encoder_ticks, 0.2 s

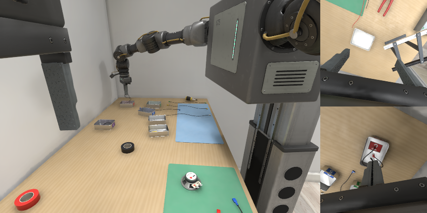R joints 86 43 -119 32 -70 25 -122, 568 -615 98, -1 0 -100, 45 -90 -1, 2. L joints -29 135 27 113 -64 31 142, 448 426 354, 0 0 -100, 0 100 0, 110. Torso joints 788. Base. Camera 346 537 433, -2 -93 -36, -100 3 -3
3031,2540,694,2415,1252,2331,655,2,1722,3580,2358,3336,1317,2398,3666,110,788,0,0,2048

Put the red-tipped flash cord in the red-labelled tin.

2990,2538,794,2370,1224,2268,914,3,1718,3578,2358,3339,1319,2392,3668,110,791,0,0,2048
